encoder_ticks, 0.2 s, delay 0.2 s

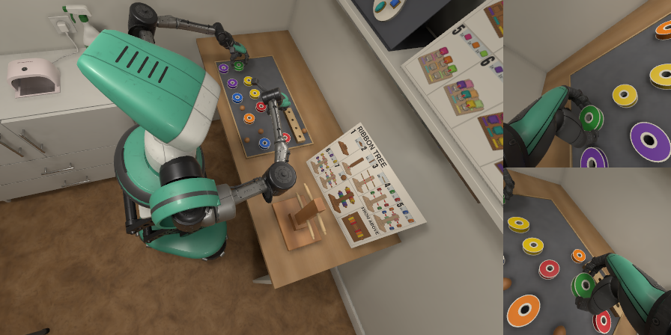R joints 94 -1 -85 79 54 -67 57, 520 209 907, -2 7 -100, 88 48 1, 47, tips 15 16 124, 24 78 125, 6 78 126, -10 40 60, -21 39 54. L joints 46 104 -56 97 97 -33 7, 459 563 860, 1 -4 -100, -98 -17 0, 47, tips 15 -16 124, 23 -78 125, 6 -78 125, -10 -40 60, -21 -40 54. Torso joints 199. Base. Camera 92 -413 1783, 24 37 -90, 94 -30 13
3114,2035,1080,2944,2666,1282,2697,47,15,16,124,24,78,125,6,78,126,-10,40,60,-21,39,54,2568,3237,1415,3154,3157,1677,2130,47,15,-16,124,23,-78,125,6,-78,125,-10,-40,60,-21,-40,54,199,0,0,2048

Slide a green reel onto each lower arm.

3183,2057,1188,2953,2761,1230,2704,32,16,29,122,24,71,125,6,71,124,-10,41,58,-21,40,52,2579,3250,1420,3242,3195,1671,2206,32,16,-28,122,23,-71,124,6,-70,123,-10,-41,57,-21,-41,51,199,0,0,2048
